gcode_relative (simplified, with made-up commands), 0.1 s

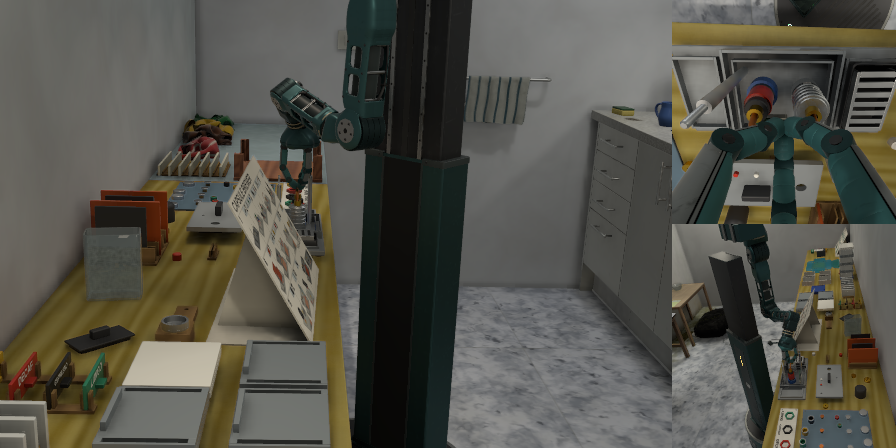R -19 -290 143, 0 0 -100, 96 26 0, 0, tips 0 -7 154, 6 4 154, -8 5 153. Base. Camera 1470 1143 620, -72 -63 -27, -66 75 3

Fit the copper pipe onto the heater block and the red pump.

G91 G1 X-0.4 Y-0.1 Z2.9
M100 (thumb) 0.0 -2.8 0.3
M100 (index) 3.3 1.9 0.8
M100 (middle) -2.6 1.5 0.6
